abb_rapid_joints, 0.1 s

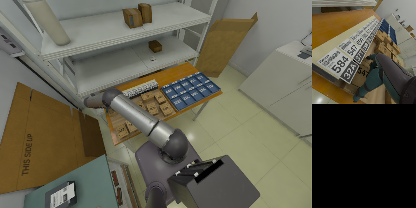R joints -27 81 12 45 135 -78 -44, 621 226 805, 0 2 -100, 7 -100 -2, 84, tips 12 -20 120, 18 114 121, 6 44 67, -10 40 60, -21 40 54. Torso joints 746. Base. Camera 6 122 1620, 49 -27 -83, -47 -88 0
MoveAbsJ [-26.9,81.0,12.4,45.2,135.1,-78.3,-43.9], vmax, fine, tool0;
g_MoveTo 84.0;
Set_thumb [11.6,-20.0,119.5];
Set_index [17.7,113.8,120.5];
Set_middle [6.3,44.1,67.2];
Set_ring [-9.5,39.9,59.7];
Set_little [-21.1,39.7,53.6];
Set_torso [746.3];
Set_base [0.0,0.0,0.0];

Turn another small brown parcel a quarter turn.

MoveAbsJ [-27.5,75.6,11.9,57.6,129.4,-69.0,-46.6], vmax, fine, tool0;
g_MoveTo 68.7;
Set_thumb [10.9,-4.0,125.3];
Set_index [16.6,100.4,125.5];
Set_middle [6.3,44.1,66.2];
Set_ring [-9.6,40.4,59.0];
Set_little [-20.8,39.3,53.9];
Set_base [0.2,0.0,0.0];
